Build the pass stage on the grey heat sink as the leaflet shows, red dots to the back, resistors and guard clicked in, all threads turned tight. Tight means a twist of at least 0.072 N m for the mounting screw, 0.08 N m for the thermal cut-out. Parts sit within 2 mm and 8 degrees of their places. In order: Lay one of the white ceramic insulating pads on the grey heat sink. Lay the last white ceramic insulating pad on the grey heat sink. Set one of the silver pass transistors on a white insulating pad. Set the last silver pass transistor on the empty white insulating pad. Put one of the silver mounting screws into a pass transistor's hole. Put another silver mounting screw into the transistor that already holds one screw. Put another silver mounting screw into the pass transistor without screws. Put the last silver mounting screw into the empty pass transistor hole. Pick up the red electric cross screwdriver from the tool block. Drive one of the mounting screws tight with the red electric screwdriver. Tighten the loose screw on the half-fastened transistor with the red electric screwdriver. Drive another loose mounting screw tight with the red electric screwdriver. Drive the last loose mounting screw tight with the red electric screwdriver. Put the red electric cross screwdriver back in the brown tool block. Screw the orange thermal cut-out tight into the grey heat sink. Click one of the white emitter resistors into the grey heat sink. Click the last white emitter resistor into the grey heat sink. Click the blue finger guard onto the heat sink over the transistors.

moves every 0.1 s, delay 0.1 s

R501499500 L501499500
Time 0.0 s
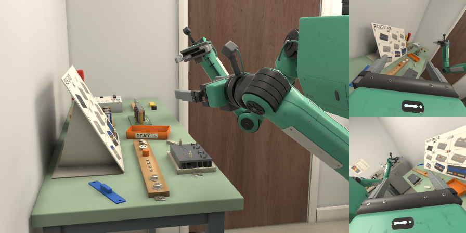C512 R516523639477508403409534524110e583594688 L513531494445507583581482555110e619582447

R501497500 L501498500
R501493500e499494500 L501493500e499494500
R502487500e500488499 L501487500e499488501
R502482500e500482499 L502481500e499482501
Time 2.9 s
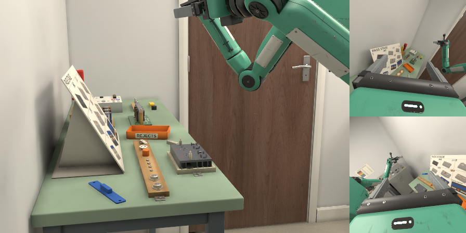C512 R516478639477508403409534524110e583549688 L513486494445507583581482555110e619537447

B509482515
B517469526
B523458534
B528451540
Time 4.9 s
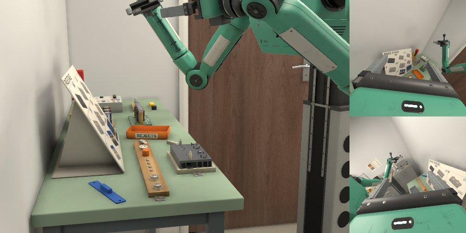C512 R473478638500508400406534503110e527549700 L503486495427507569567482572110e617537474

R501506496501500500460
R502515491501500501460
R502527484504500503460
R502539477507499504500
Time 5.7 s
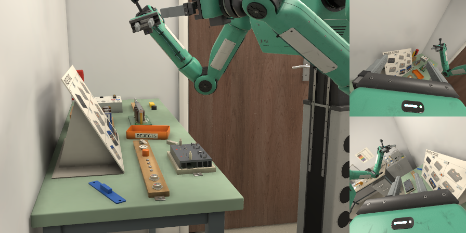C512 R474500625501521402404527505038e536555697 L503486495427507569567482572110e617537474

R502549473511499505500e511506495
R502549474511499505500e511506495
R502548474511500505500e509506494
R502548474511500505500e508506493
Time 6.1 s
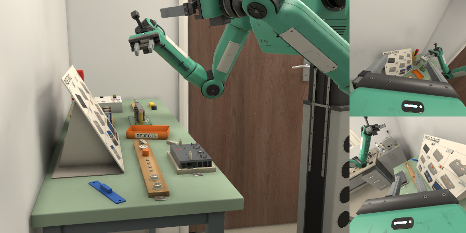C512 R474520613500536407402519507038e541558695 L503486495427507569567482572110e617537474

R502548474510499505500e506505492
R502548474510499505500e504505491
R502548474511499505500e503505490
R502547475511499505500e502505488
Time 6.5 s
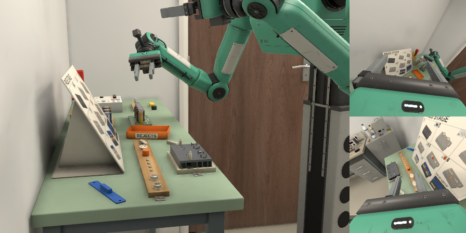C512 R474541601498549413401511508038e545560691 L503486495427507569567482572110e617537474

R502547476510499505500e502504487
R501548477510499505500e502505487
R501545480508500504500e503504487
R501539484505500502500e504505488
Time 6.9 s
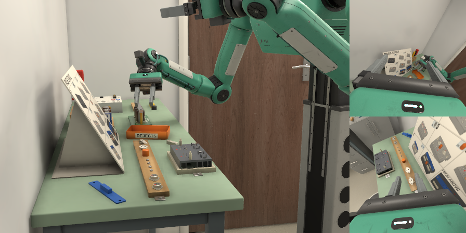C512 R474562590496562422400503508038e546562686 L503486495427507569567482572110e617537474

R502530491503500501500e505504492
R501520497
R501510500
hold
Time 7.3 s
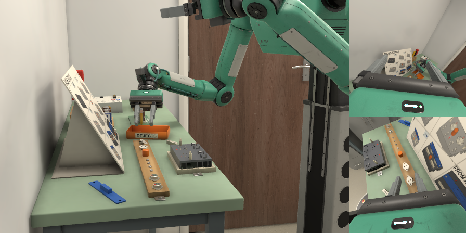C512 R474576586494566425400500508038e548564683 L503486495427506569567482572110e617537474

hold
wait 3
R501498501
R501498502
hold
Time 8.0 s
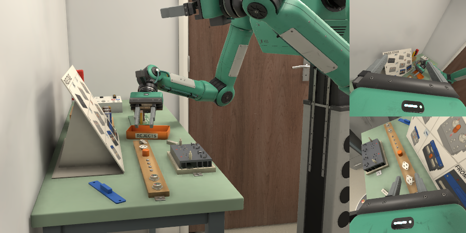C512 R474577585494566425400500508038e548564683 L503486495427507569567482572110e617537474

hold
hold
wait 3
R500504499
R499509497
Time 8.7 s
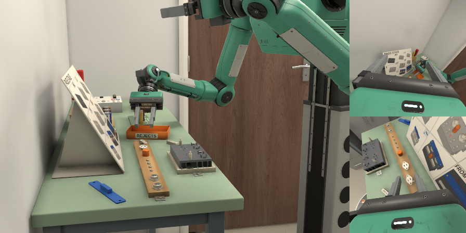C512 R474577586494566425400500508038e548564683 L503486495427506569567482572110e617537474

R498513495
R497516494500499500500
R498516496
R499514498
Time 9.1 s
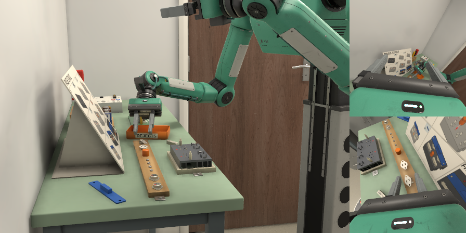C512 R473583583495566425400500507038e548564682 L503486495427507569567482572110e617537474

R500512500
R500510501
R501507501e503501496
R501504501
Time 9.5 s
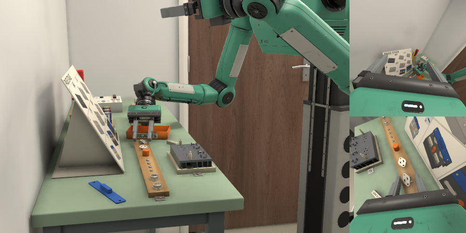C512 R473588583495566425400500507038e548565681 L503486495427507569567482572110e617537474

hold
hold
hold
hold
R501500501
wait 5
R500500500
hold
R501501501
hold
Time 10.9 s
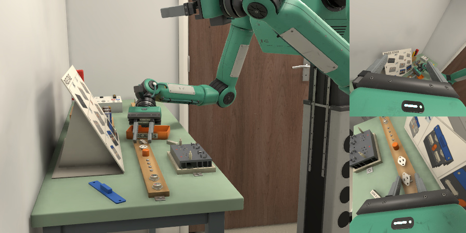C512 R473589583495566425400500507038e549565680 L503486495427506569567482572110e617537474

hold
R499500500500500500500
R498500500
R497500500
R496500500
R497499500
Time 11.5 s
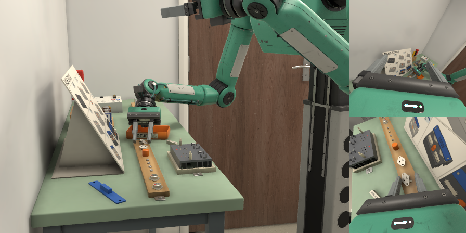C512 R472589583495566425400500507038e549565680 L503486495427506569567482572110e617537474

R499498500
R501496500
R502495501
R503494501
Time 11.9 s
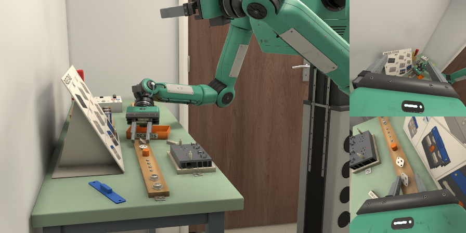C512 R471589582495566425400500507038e548565680 L503486495427507569567482572110e617537474

R504494501
R503495501
R502497501
hold
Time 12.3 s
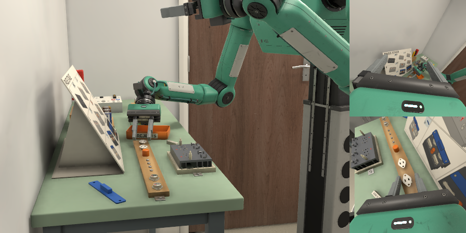C512 R472586583495566425400500507038e548565680 L503486495427506569567482572110e617537474

R501499501
hold
R501499501
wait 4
R502500499
R503502498
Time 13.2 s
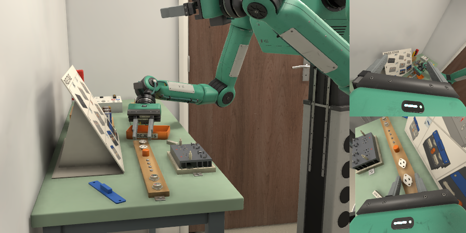C512 R473586583495566425400500507038e548565681 L503486495427506569567482572110e617537474

R503503498
R501503500
hold
R501500501
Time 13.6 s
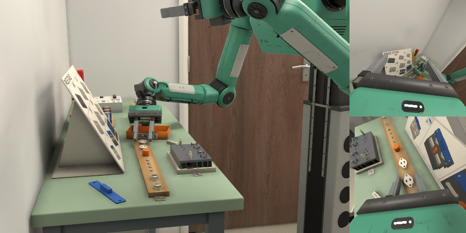C512 R473588582495566425400500507038e549565680 L503486495427506569567482572110e617537474

hold
hold
hold
R500499500500500500485
hold
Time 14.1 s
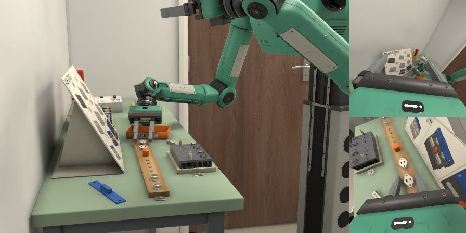C512 R473588582495566425400500507035e549565680 L503486495427506569567482572110e617537474

hold
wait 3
R501496501
R501492501
R504487498
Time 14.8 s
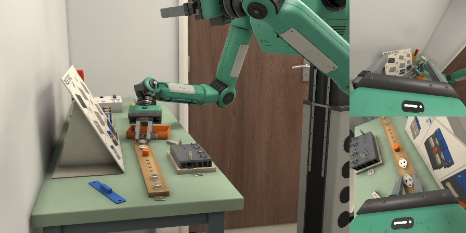C512 R473587582495566425400500507026e549565680 L503486495427506569567482572110e617537474

R509483492e501502493
R518480482e505504487
R527478473e507505483
R533480468e509506480
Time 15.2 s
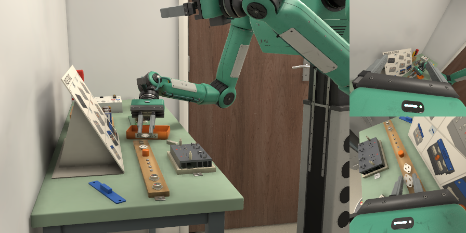C512 R477581578495566425400500507026e550565678 L503486495427507569567482572110e617537474

R535483465e511506477
R535486465e512506475
R535488465e513505475
R535494466e515504475
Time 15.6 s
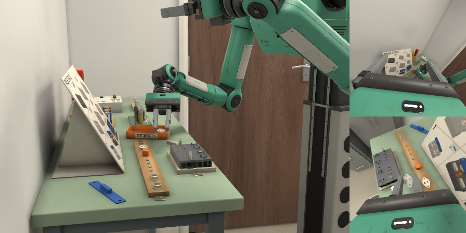C512 R491574563495566425400500507026e554568669 L503486495427506569567482572110e617537474

R534501468e517503477
R526510476e515503484
R516516486e512502492
R507516495
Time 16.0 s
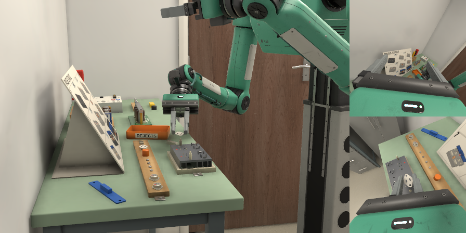C512 R504574549494566425400500507026e561570660 L503486495427506569567482572110e617537474

R503512499
R501506501
hold
hold
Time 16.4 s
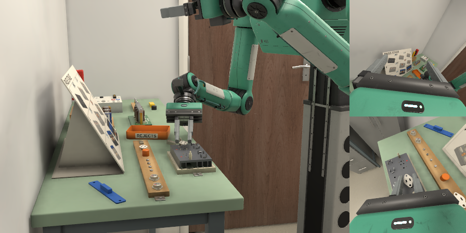C512 R506580547495566425400500507026e564570659 L503486495427507569567482572110e617537474

hold
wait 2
R499502502
R499504502
R499506503
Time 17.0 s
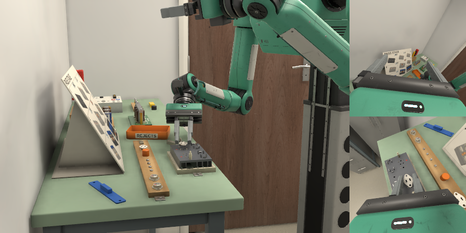C512 R505580547495566425400500507026e564570660 L503486495427506569567482572110e617537474

R500507503
R500505502
R500503501
hold
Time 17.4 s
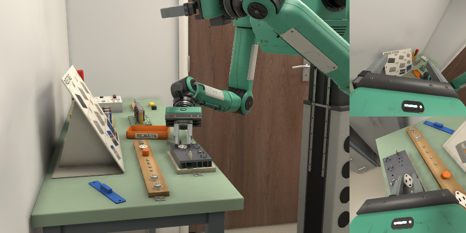C512 R505583548495566425400500507026e564570661 L503486495427506569567482572110e617537474

hold
hold
R501499501500500500505
hold
hold
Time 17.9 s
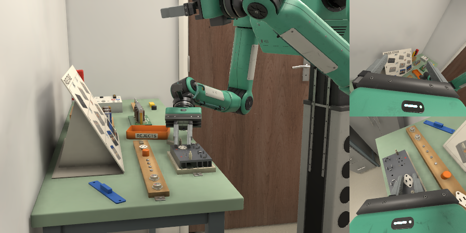C512 R505583548495566425400500507031e564570661 L503486495427506569567482572110e617537474

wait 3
R500496502
R500491502500500500507
R497487503
R492485506
